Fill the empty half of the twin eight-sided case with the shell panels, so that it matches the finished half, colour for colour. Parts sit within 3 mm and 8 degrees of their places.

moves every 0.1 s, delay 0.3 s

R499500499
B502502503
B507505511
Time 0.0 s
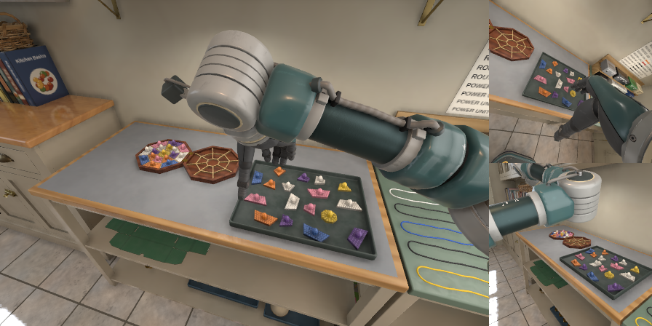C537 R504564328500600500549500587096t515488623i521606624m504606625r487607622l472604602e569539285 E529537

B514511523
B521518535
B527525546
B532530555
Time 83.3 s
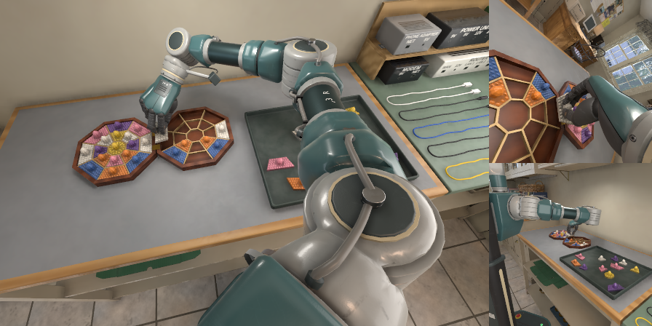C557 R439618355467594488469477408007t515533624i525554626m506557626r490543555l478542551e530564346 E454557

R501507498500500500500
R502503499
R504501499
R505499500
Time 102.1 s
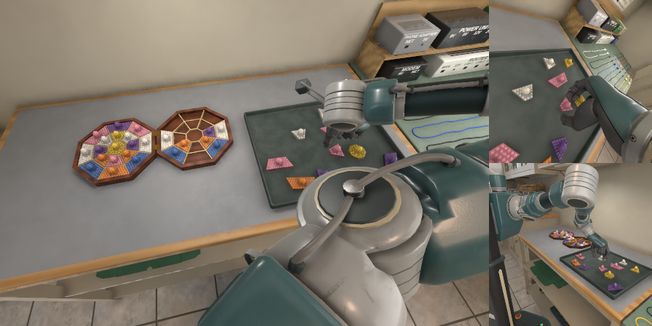C557 R561615343499600500575501567036t515522624i524572625m506572625r490540566l479539559e603527287 E454557

R552505489500520499500e503497477
R551505489500519499500
R545504490500517499500
R537503492500514500500
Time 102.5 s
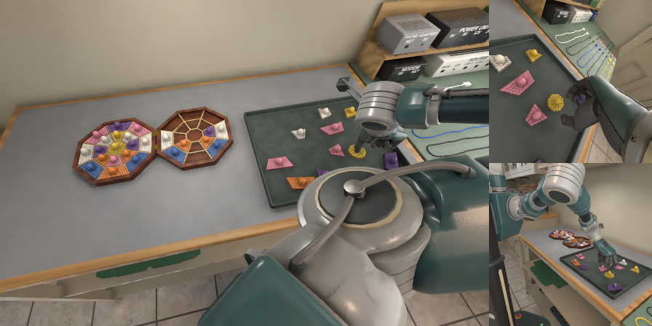C557 R583617338499600500590501543036t515522624i524572625m506572625r490540566l479539559e604523274 E454557

R526502495500510500500
R518502496500507500500
R509501497500504499500
R504500499
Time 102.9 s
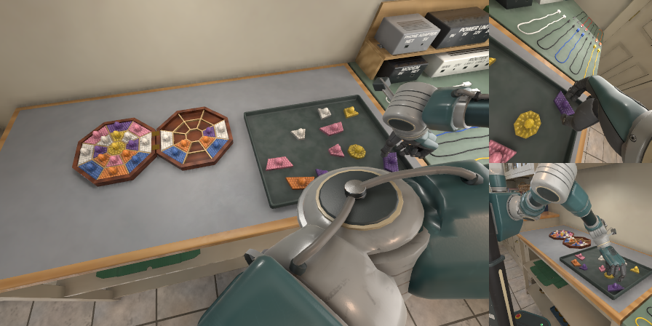C557 R601618335499600500598501522036t515522624i524572625m506572625r490540566l479539559e604522267 E454557

hold
R499500500
hold
hold
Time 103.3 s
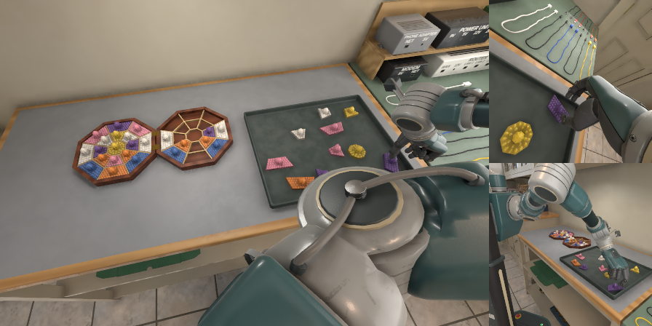C557 R605619334500600500599500517036t515522624i524572625m506572625r490540566l479539559e604522266 E454557

hold
hold
R498499501
R498500501
R498500501
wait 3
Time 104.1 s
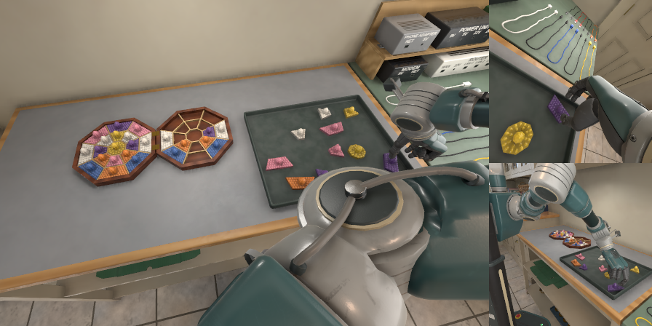C557 R605619334500600500599500517036t515522624i524572625m506572625r490540566l479539559e604522267 E454557

R498505499t500505500i500496500m500495500
R497511499
R497516500i500496500m500495500
R497516500t500504500i500496500m500495500
R498512499i500496500m500495500
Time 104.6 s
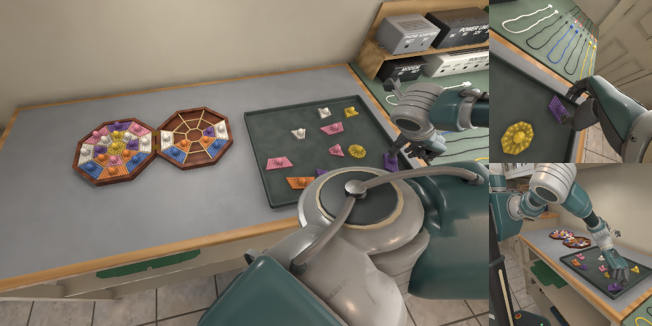C557 R605620334500600500599500517034t515522624i524571625m506572625r490540566l479539559e604522267 E454557

R499507499t500504500i500496500m500495500
Rt500504500i500496500m500495500
Rt500504500i500496500m500495500
Rt500504500i500496500m500495500
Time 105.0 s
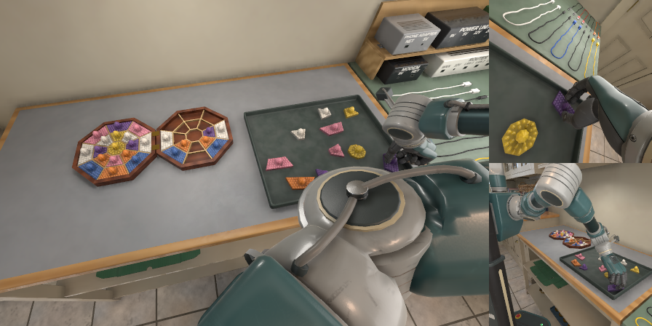C557 R604626334500600500599500517022t515528624i524566625m506565625r490540566l479539559e605525270 E454557

Rt500504500i500496500m500495500
Rt500505500i500495500m500495500
R499499500t500501500i500499500m500499500
Rt500507498i499497499m500497498r500500499l500500499
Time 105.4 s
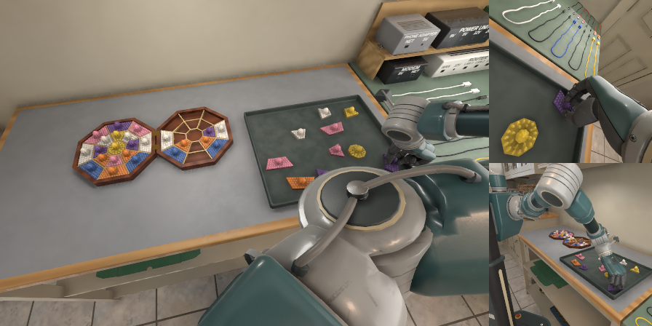C557 R604627334500600500599500517013t515532624i524561625m506558625r490540566l479539559e605525271 E454557

Rt501514495i498495497m499495496r500500497l500500497
R498499500t501515494i498494497m499494496l501500497
R498498500t501511496i499495498m500496498r500500497
R499495500t501509497i499493498r500500497l501501498
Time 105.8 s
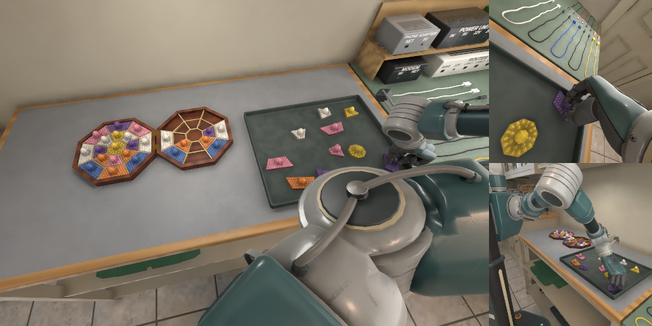C557 R604626334500600500599500517011t515532625i524560626m506556626r490540566l479539559e605525271 E454557

R499492500l500500498
R499487499r499500497l500500498
R499484499r499500497l500500498
R499481500
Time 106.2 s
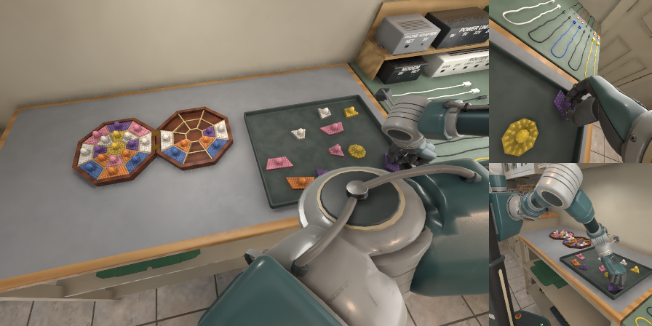C557 R604626334500600500599500517008t515535623i524561625m506555624r491540562l479540556e605525270 E454557

R498483500r500501497l500501498
R499488500e500499494
R499493500
R499497500r500501499l500501499
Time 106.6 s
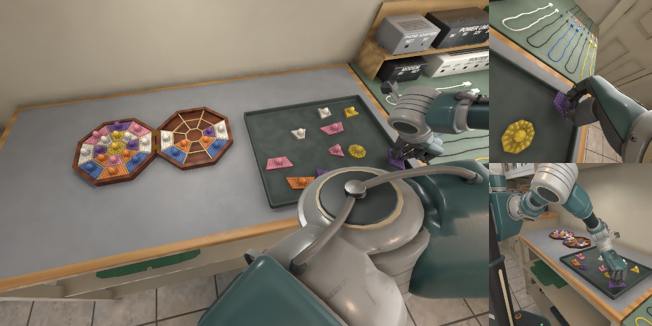C557 R604620334500600500599500517008t515535624i524561625m506555624r490540559l479540553e604522267 E454557

hold
hold
R492499502500498500500r500501499l500500499
R484498504500495500500
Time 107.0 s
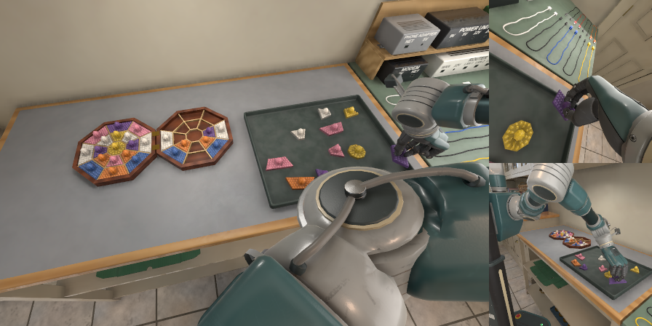C557 R604617334500600500599500517008t515535624i524561625m506555624r490542557l478542552e604521265 E454557

R474497508500490500500
R466497510500487500500
R458497513500484500500
R452496515500482500500
R449496515500480500500
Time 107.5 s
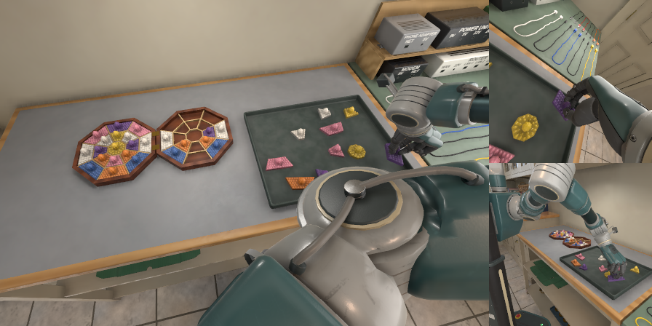C557 R599616336500600500597500524008t515535624i524561625m506555624r490542556l478542551e604521267 E454557

R449496515500480500500e499510525
R449496515500480500500
R449496516500480500500
R449497515501480500500
